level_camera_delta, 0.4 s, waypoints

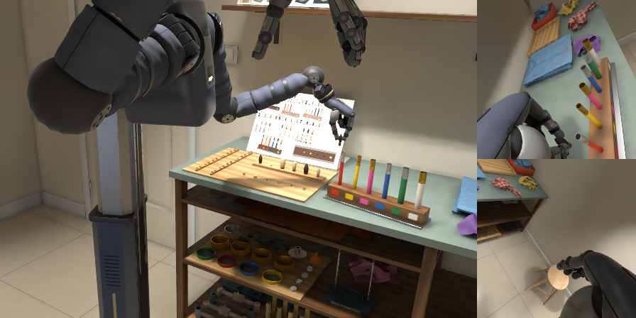R 88 62 598, 0 100 0, 100 0 -9, 96, tips 15 -12 123, 21 106 124, 4 106 125, -13 107 122, -28 104 102. L 362 425 1478, 3 100 -1, -99 3 13, 1, tips 15 -34 124, 16 -56 126, 6 -44 66, -10 -41 59, -21 -41 53. Base. Camera 643, 1 33 94, 100 -3 0

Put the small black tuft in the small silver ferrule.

R500500500 L512503486499501499499t501493498i501507498m500500500r500500501l500500500 B500500500
